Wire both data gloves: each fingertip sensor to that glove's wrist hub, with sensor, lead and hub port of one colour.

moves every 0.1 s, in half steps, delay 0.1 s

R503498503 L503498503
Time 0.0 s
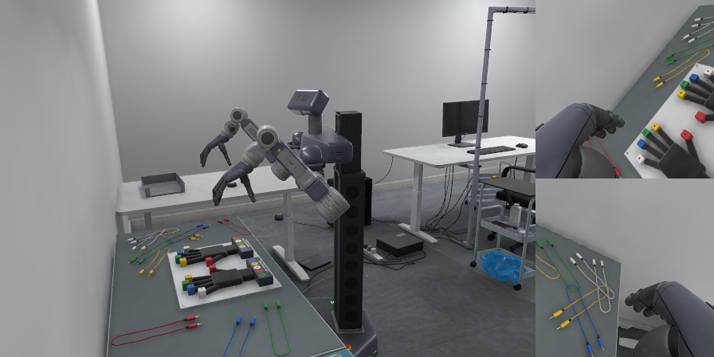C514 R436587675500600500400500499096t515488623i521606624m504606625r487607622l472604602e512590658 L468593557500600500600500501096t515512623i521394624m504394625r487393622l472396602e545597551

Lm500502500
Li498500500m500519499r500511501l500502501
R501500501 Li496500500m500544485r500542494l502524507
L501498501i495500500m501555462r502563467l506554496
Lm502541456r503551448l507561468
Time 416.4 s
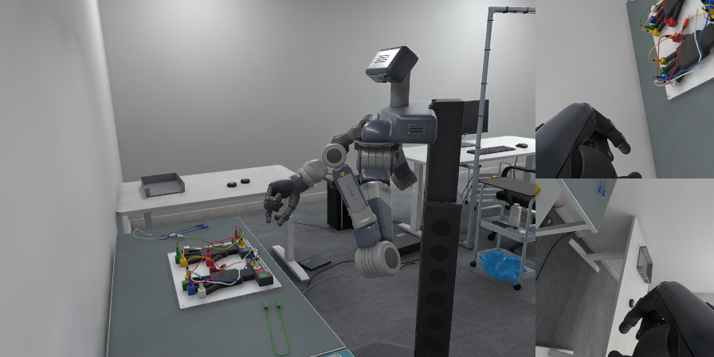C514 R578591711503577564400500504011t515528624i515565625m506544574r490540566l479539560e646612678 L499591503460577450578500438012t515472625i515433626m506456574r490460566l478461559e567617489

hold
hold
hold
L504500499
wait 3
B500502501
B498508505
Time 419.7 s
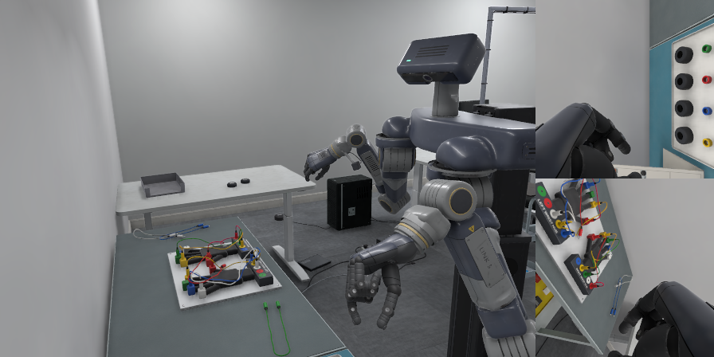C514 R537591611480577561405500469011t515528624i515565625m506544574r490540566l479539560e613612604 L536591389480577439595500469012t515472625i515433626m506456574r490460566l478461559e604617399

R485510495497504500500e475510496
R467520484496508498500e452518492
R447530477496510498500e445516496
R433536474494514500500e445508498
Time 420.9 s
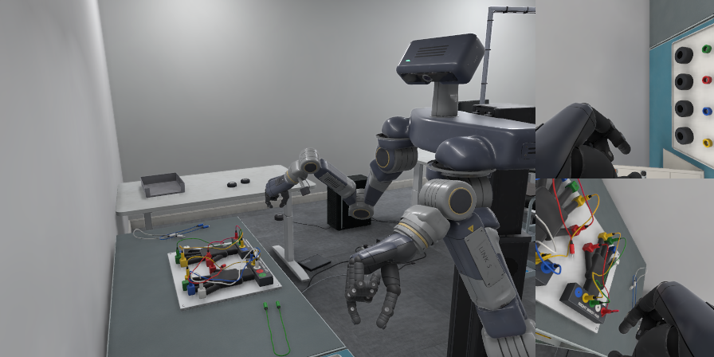C514 R499613596497585553400500494011t515528624i515565625m506544574r490540566l479539560e580615601 L536591389480577439595500469012t515472625i515433626m506456574r490460566l478461559e604617399

R421544469491516502500
R421544472491514502500
R421546472493514501500
R421548472491514502500
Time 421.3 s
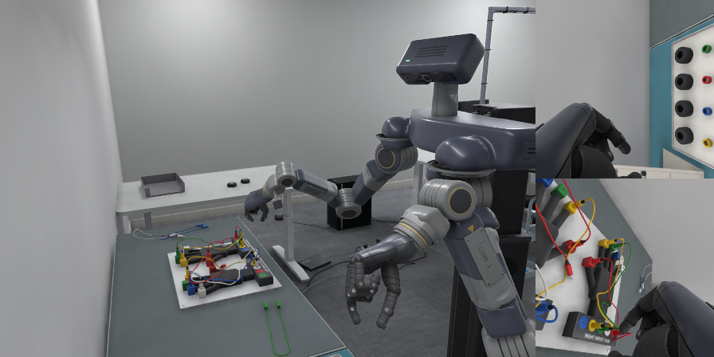C514 R483622590503587549400500505011t515528624i515565625m506544574r490540566l479539560e566613596 L536591389480577439595500469012t515472625i515433626m506456574r490460566l478461559e604617399

R422550473491514502500e445482471
R425552473491514502500e445478469
R426556475493514504500e448480463
R432560478491514505500
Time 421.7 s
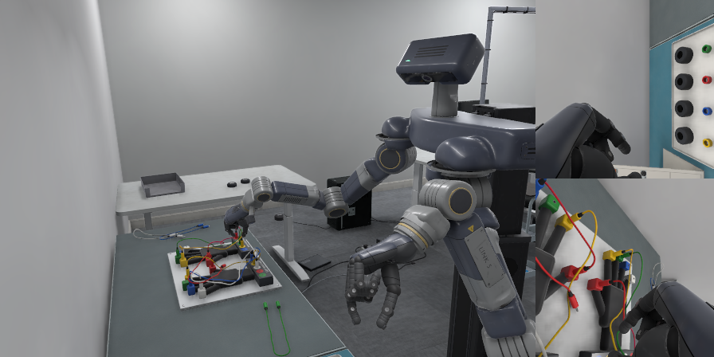C514 R463635582508590543402501517011t515528624i515565625m506544574r490540566l479539560e553609589 L536591389480577439595500469012t515472625i515433626m506456574r490460566l478461559e604617399

R443562484491512502500
R457560491493510504500
R476554497496506504500
R490540504497504503500
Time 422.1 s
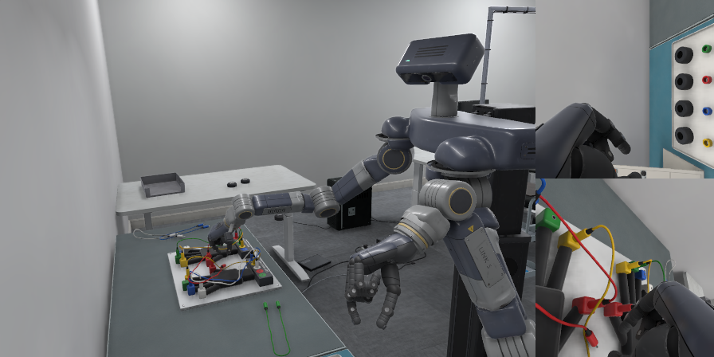C514 R450649578511592537404501527011t515528624i515565625m506544574r490540566l479539560e544605580 L536591389480577439595500469012t515472625i515433626m506456574r490460566l478461559e604617399

R500522506
hold
hold
hold
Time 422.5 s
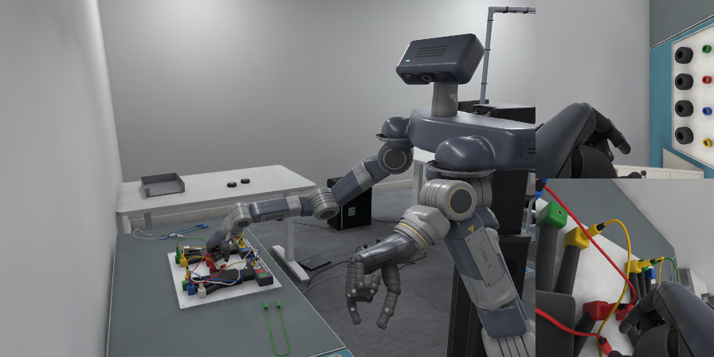C514 R449655578511593536404500528011t515528624i515565625m506544574r490540566l479539560e543606578 L536591389480577439595500469012t515472625i515433626m506456574r490460566l478461559e604617399

R503508503
R504518507500500503500t501506499i501494499m500500499l500500499
R504524507501500504500t500502500i500498500m499500500l501500500
R504524507t500508498i501493498m500500499r500500499l500500499
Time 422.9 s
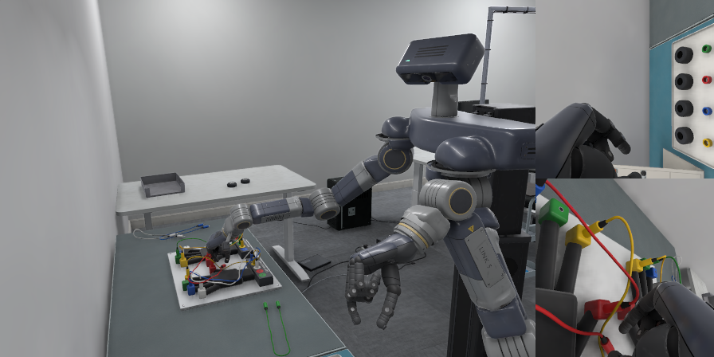C514 R449656578510593536404500528011t515528624i515565625m506544574r490540566l479539560e544607578 L536591389480577439595500469012t515472625i515433626m506456574r490460566l478461559e604617399

R503520503t499499500i499502500m500500501r500500501l500500501
R503516503
R501512501t500496501r500500501
R503508500
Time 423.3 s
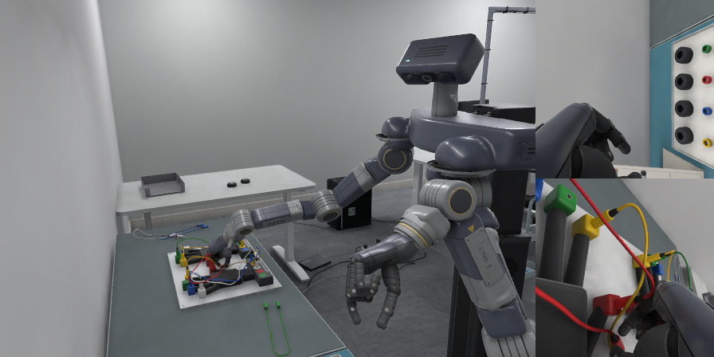C514 R449662580509593536404498528006t515532624i515562625m506544574r490540566l478539560e545608578 L536591389480577439595500469012t515472625i515433626m506456574r490460566l478461559e604617399

R503504500
hold
hold
Rt500505500i500497500
R501500501501500501500
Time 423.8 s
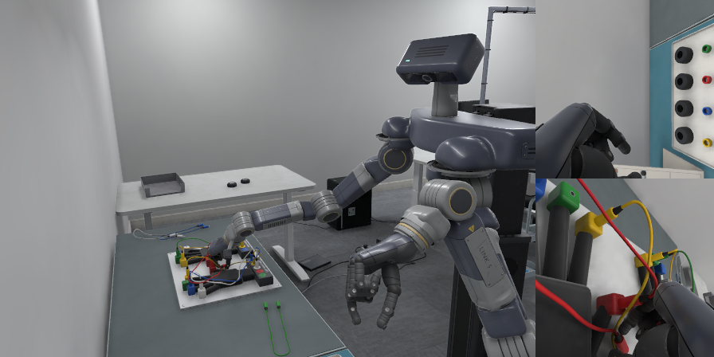C514 R449663580509593536404498528008t515530624i515563625m506544575r490540566l478539560e545608577 L536591389480577439595500469012t515472625i515433626m506456574r490460566l478461559e604617399

Ri500496500
Rt500504500i501496500
Rt500504500
Rt500501500i500499500
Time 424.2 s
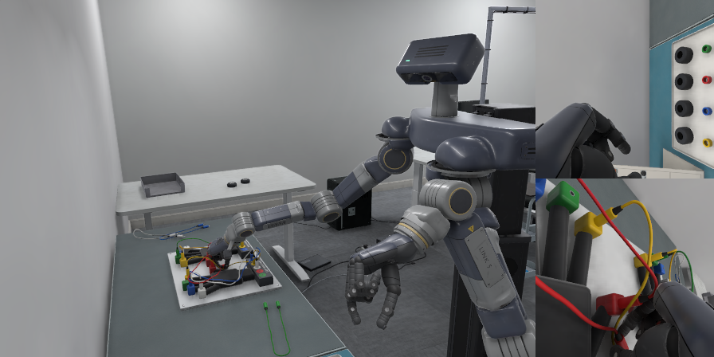C514 R449663580508593537404497528002t515535624i516560625m506544575r490540566l478539560e545608577 L536591389480577439595500469012t515472625i515433626m506456574r490460566l478461559e604617399

Rt501506498i501494498m500500498r500500498l501500498
Rt501509497i501490497m500500497r500500497l501500497
Rm500500497
Rm500500497r500500497l501500497
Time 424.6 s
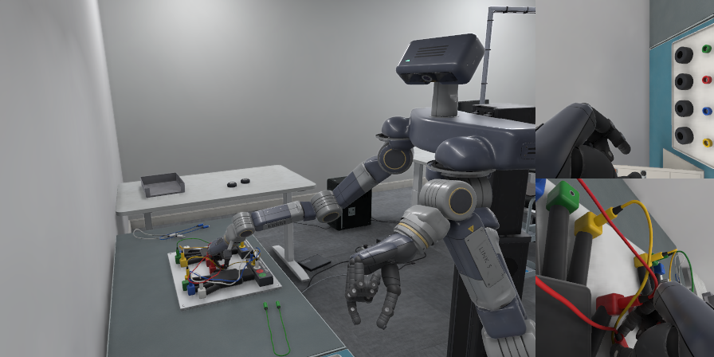C514 R449663580508593537404497528000t515536624i516559625m506544573r490540565l479539558e545608577 L536591389480577439595500469012t515472625i515433626m506456574r490460566l478461559e604617399

Rm500500497r500500497
Rm500500497r500500497l501500497
Rm500500497r500500497
Rm500500497r500500497l500500498
hold
Rm500500497r500501497l500501498
hold
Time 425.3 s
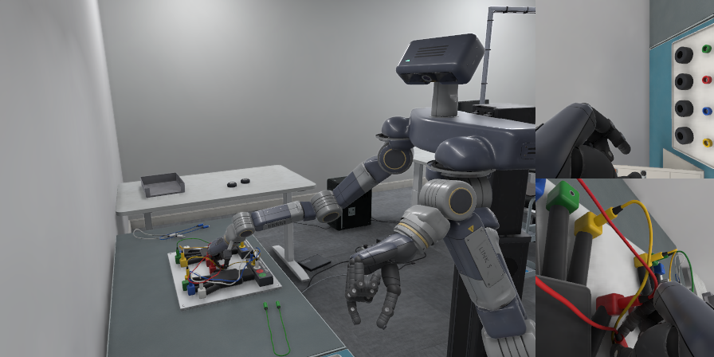C514 R449663580508593537404497528000t515536624i516558625m506544567r491540559l479539553e545608577 L536591389480577439595500469012t515472625i515433626m506456574r490460566l478461559e604617399

R503492500t501513496i502488496m500500497r499501499l500501499
R503478500t501515495i502485495m500501498r499501499l500501499
R500458497499500499500m500501498
R500436494497500497500t502515494i503485494r500501499l500501499e487478512
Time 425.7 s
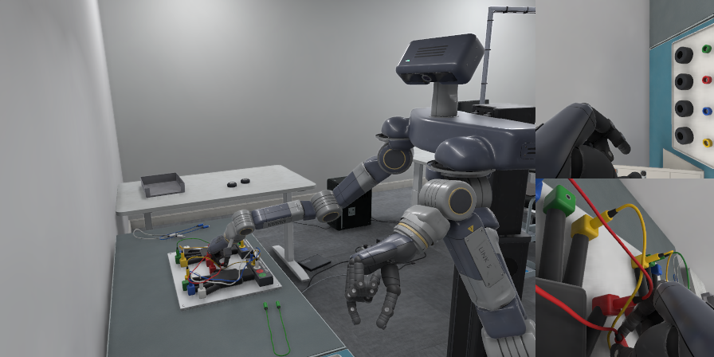C514 R449660580508593537404498528000t515536624i516558625m507545564r490541557l479541552e545608578 L536591389480577439595500469012t515472625i515433626m506456574r490460566l478461559e604617399

R500426482496502498500r500502499
R496426466493504501500
R493432447487506504500t501513496i501488496
R492438437484510506500t501508498i501492498
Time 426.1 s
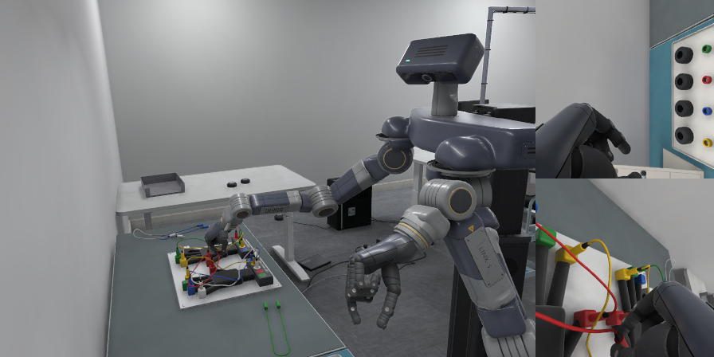C514 R448645574509594532405499530000t515536624i517557625m507545563r490543556l478541551e542604579 L536591389480577439595500469012t515472625i515433626m506456574r490460566l478461559e604617399

R491444433483510505500t501507498i501494498
R490450429481510506500m500500501r500500501l500500501
R490452429481512509500t501507498
R490454429481512509500
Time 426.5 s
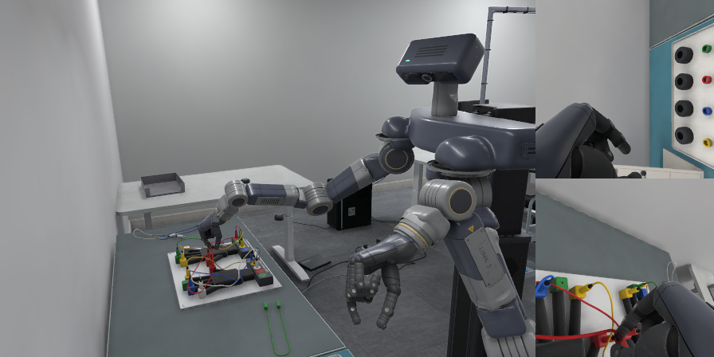C514 R445633557506598518407499538001t515536624i517558625m507545563r490543556l478541551e537600573 L536591389480577439595500469012t515472625i515433626m506456574r490460566l478461559e604617399

R488452430481510509500e475474469
R484452431478512509500e476470470
R481450434477512510500
R478448439477514513500
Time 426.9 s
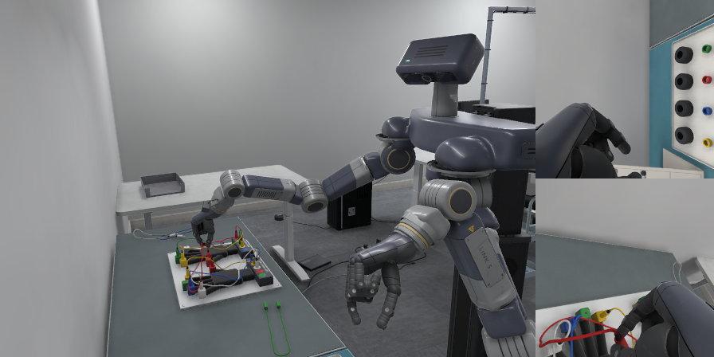C514 R442623541500600502411499547001t515536624i517558625m507545564r490543557l478541552e532595566 L536591389480577439595500469012t515472625i515433626m506456574r490460566l478461559e604617399

R475450445476514516500
R472452450476514516500
R471454459476514516500
R471452464478514517500
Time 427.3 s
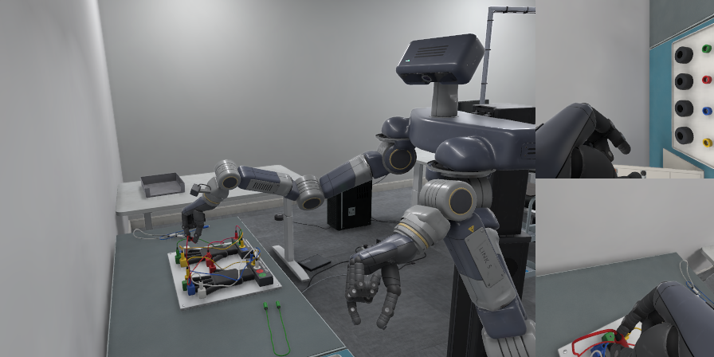C514 R435612528489598485417499556001t515536624i517558625m507545564r490543557l478541552e528589559 L536591389480577439595500469012t515472625i515433626m506456574r490460566l478461559e604617399

R475452469478514517500
R479450476478516517500
R487448488479516519500
R495444497481518517500
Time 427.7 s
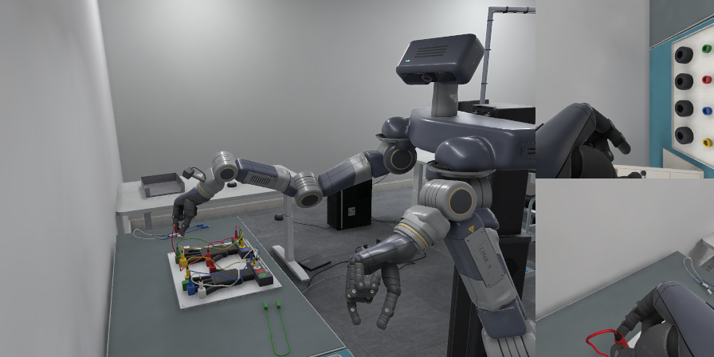C514 R428601521474592471424499565001t515536624i517558625m507545564r490543557l478541552e526586554 L536591389480577439595500469012t515472625i515433626m506456574r490460566l478461559e604617399

R502442509481518517500
R510436518482518519500e501502516
R514436525483520517500e502500520
R517438525485520516500
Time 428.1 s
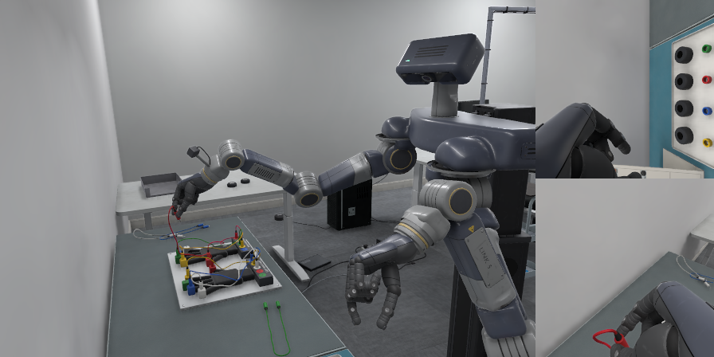C514 R428587523457583464435499576001t515536624i517558625m507545564r490543557l478541552e526586556 L536591389480577439595500469012t515472625i515433626m506456574r490460566l478461559e604617399

R516446524486516515500
R512458519491512511500
R508474512495508507500
R505488506498504504500
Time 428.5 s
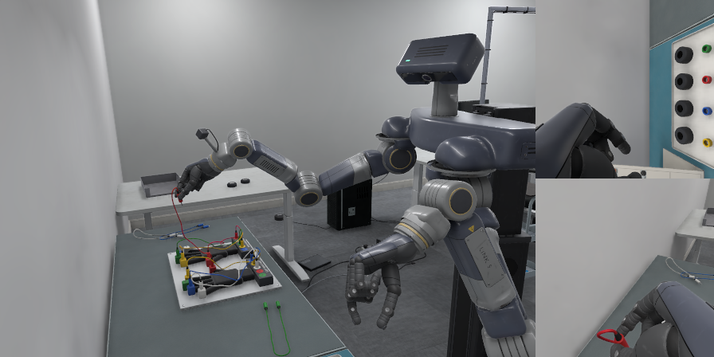C514 R430577527445575463444500583001t515536624i517558625m507545564r490543557l478541552e527586559 L536591389480577439595500469012t515472625i515433626m506456574r490460566l478461559e604617400

hold
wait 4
R503500503
hold
hold
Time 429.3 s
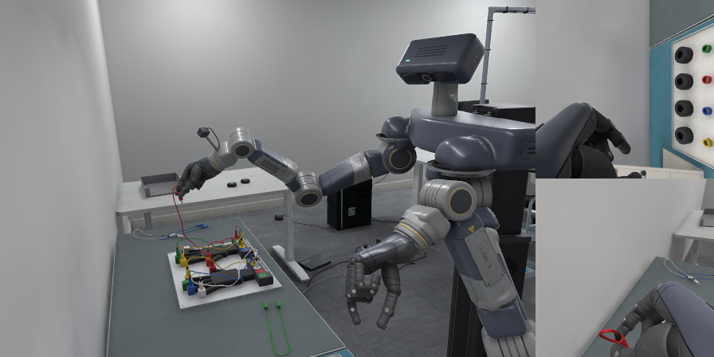C514 R430576527444574463445500583001t515536624i517558625m507545564r490543557l478541552e527586559 L536591389480577439595500469012t515472625i515433626m506456574r490460566l478461559e604617400

hold
R516514509499508501500
R533530516499516501500
R550544525499524501500t502507498i500493498m500499501r500499500
R559554533498528504500t502508498i500492498
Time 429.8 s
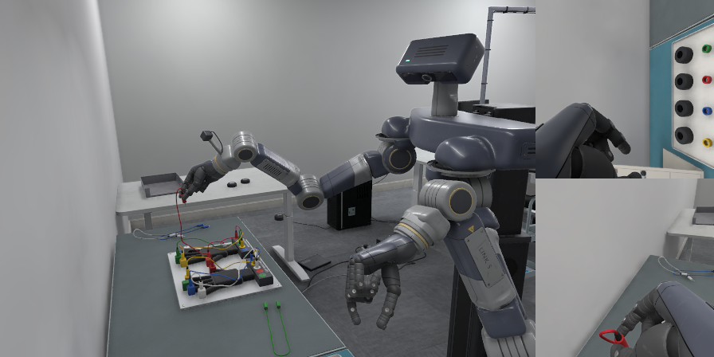C514 R434580529441573466450500586001t515536624i517558625m507545564r490543557l478541552e529590560 L536591389480577439595500469012t515472625i515433626m506456574r490460566l478461559e604617400

R566562535498530504500i500491497e537562515
R570566536498532504500t502510497i502489496m500501499r500501499e542560514
R572566538498534504500t502512496i502488495l500500499e546558510
R572566538498534504500t502514495i502487495e548556505
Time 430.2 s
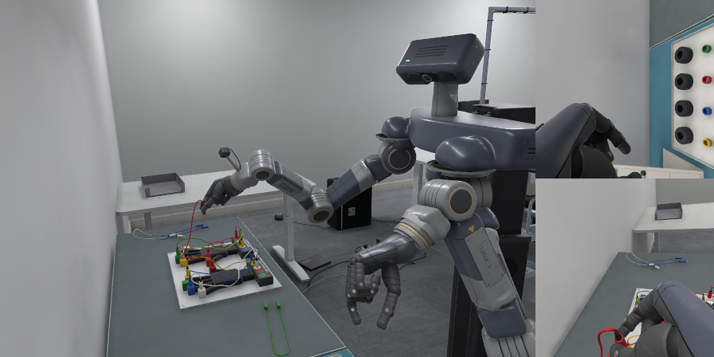C514 R445591535434571477467500595000t516536624i516558625m507544564r490542557l478541552e537604563 L536591389480577439595500469012t515472625i515433626m506456574r490460566l478461559e604617399

R570566539498532504500t501515495i502486495m500500499e551554506
R572568538500532503500t501516495
R569570538500532503500
R567570536500532503500i503485494
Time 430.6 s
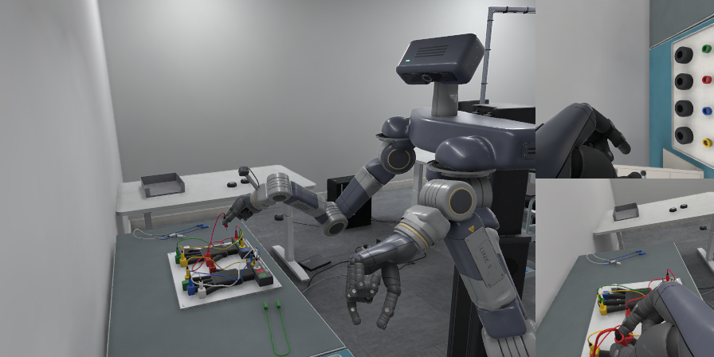C514 R462607545427568496495500600000t516537624i516558625m507545563r490543556l478541551e549616564 L536591389480577439595500469012t515472625i515433626m506456574r490460566l478461559e604617399

R566572535501532504500
R563574535501530504500
R558578532500528503500t501512495i501487495
R551582527500526503500t501508497i500492497e551524497
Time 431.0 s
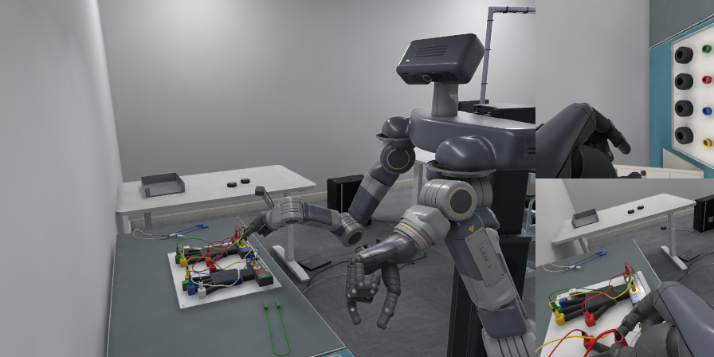C514 R477623553426566514518500598000t515537624i517558625m507545563r490543556l478541551e563626563 L536591389480577439595500469012t515472625i515433626m506456574r490460566l478461559e604617399

R540582521501522501500t501506498i500493498
R526578514501516501500m500500501l501500501
R512564508i501493498r500500501
R505546503
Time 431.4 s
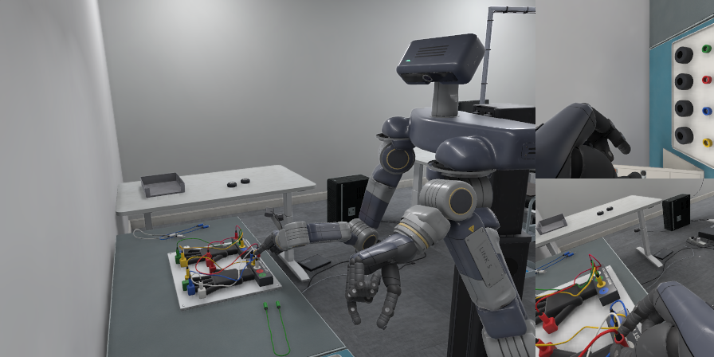C514 R485639558428565525533500594001t515536624i516558625m507545563r490543556l478541551e573630562 L536591389480577439595500469012t515472625i515433626m506456574r490460566l478461559e604617399

R503524503t501508498i501492498
R501506501
hold
hold
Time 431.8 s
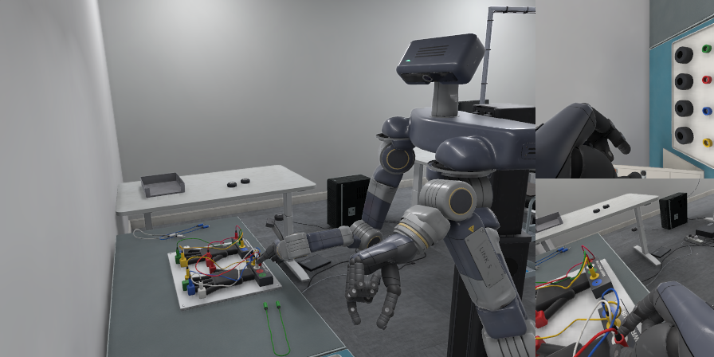C514 R486648559428564527535500594001t515536624i516558626m507545564r490543557l478541552e575631561 L536591389480577439595500469012t515472625i515433626m506456574r490460566l478461559e604617399

hold
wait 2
R500498500
hold
hold
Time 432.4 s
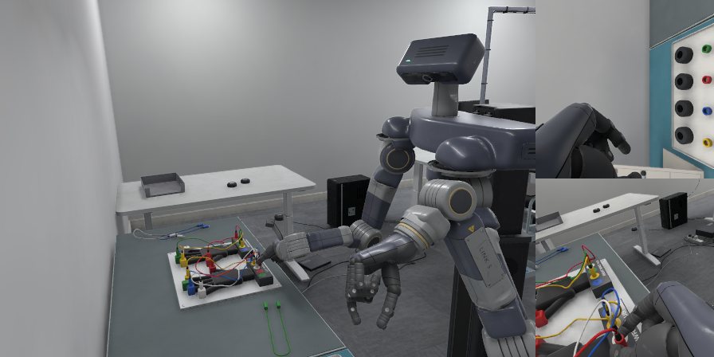C514 R486648558428564526535500594001t515536624i516558626m507545564r490543557l478541552e575631561 L536591389480577439595500469012t515472625i515433626m506456574r490460566l478461559e604617399

hold
R501504501504500502500
R501508501508500503500
R501506501507500502500
R501504501504500502500
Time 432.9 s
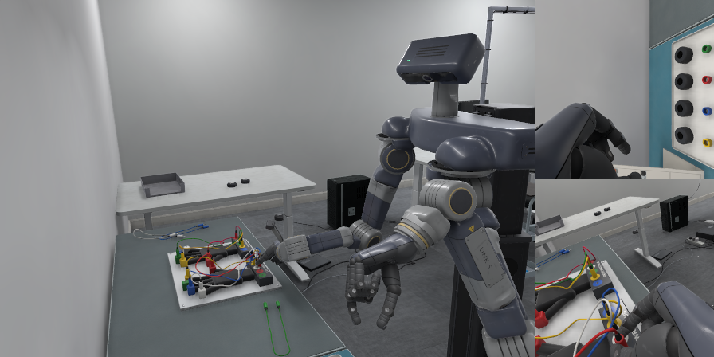C514 R485648558428563528535498594001t515536624i516558626m507545564r490543557l478541552e575631561 L536591389480577439595500469012t515472625i515433626m506456574r490460566l478461559e604617399

hold
hold
hold
R501504501499500499500t500511496i502489496r499500499
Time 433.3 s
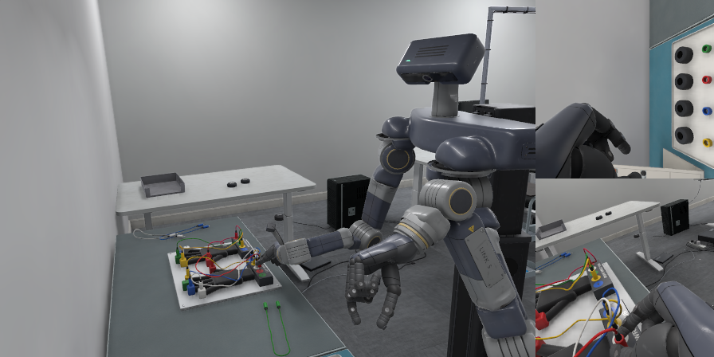C514 R485649559427562530535496594001t515536624i516558626m507545564r490543557l478541552e575631561 L536591389480577439595500469012t515472625i515433626m506456574r490460566l478461559e604617399

R501508501497500497500t500512496i502488495m500500499l500500499
R503508503496500498500t500513496i502487495
R503510503t501513496r500500499
R504512502499500499500t501512497i502489497
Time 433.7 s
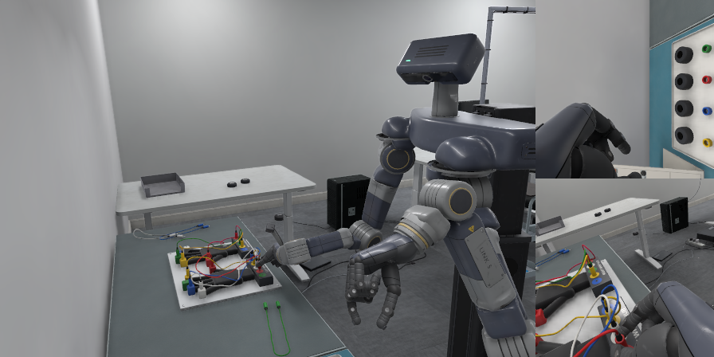C514 R485651559428563528535497594000t515536624i516557625m507545563r490543556l478541551e575631561 L536591389480577439595500469012t515472625i515433626m506456574r490460566l478461559e604617399

R504514502t501514495i502487495
Rt500516494i503484494
Rt500518493i503481493
R501502501t500521492i503480492
